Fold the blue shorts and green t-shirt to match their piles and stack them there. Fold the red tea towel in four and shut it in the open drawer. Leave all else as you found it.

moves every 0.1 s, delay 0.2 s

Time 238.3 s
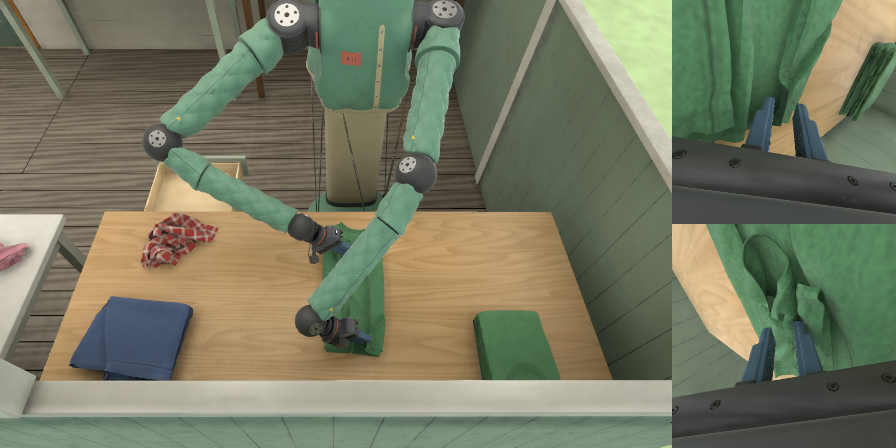C555 R511817441574567499433574502021e365732492 L522817362574567499567426498022e556721449

R497475501e495490501 L498475501
R499479501e496493501 L498479502
R500487502e499498500 L499486502
hold
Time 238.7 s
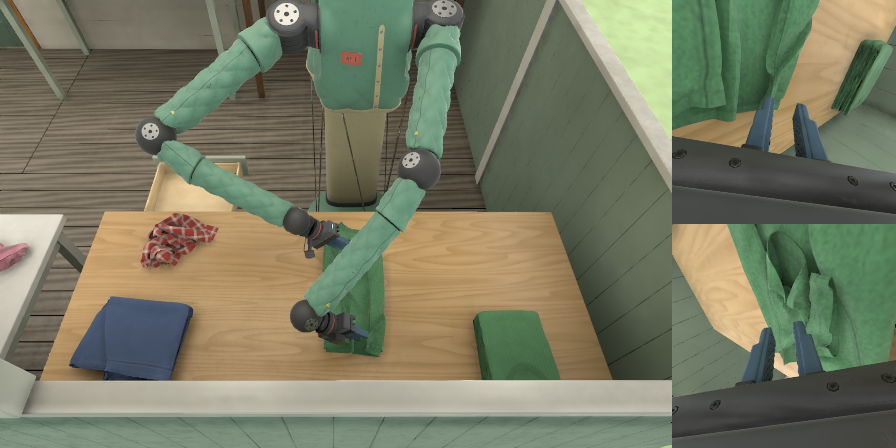C555 R509808441574567499433574502021e362727493 L520808362574567499567426498022e558715448

R501498501
hold
hold
hold
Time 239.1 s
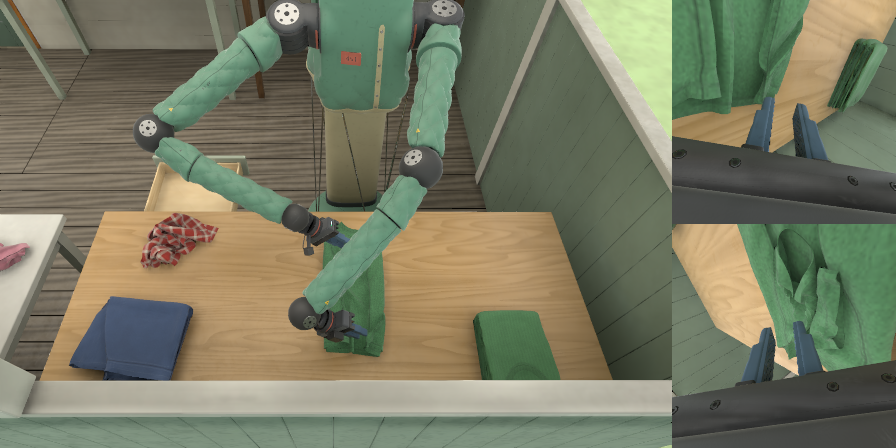C555 R509806441574567499433574502021e361726493 L519806362574567499567426498022e558714447

hold
R502498501
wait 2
R501499501500500500503 L502498502499500500503
R498497498498498501500 L504497502498497502500
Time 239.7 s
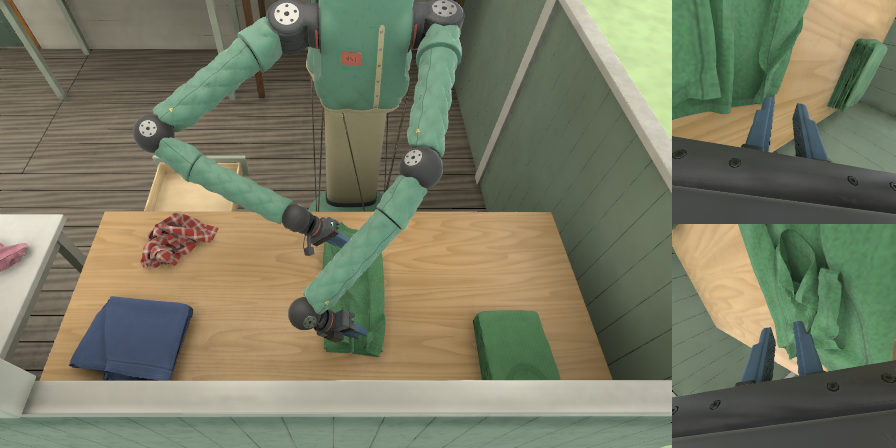C555 R509806440574567499433574502021e361726493 L520806362574567499567426498022e558714447

R495495494496495503505 L506495501496494504505
R492493489494492506500 L510495501494491506500
R490493485493489507504 L512495501493488508503
R488493482492488508500 L512495501492486510500
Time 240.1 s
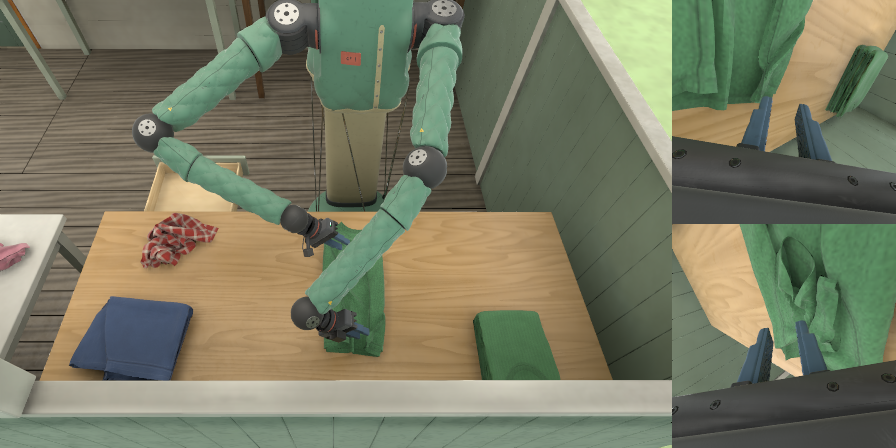C555 R506805438571570500430571494026e362724492 L521805362571571501570429508027e563712446

R488494481492488508503 L511495500492486510504e512502500
R489494480492488508500 L511496500492486510500e511502499
R490495479492488508503 L509496500492486510503
R491496479492488508500 L509497501492486510500
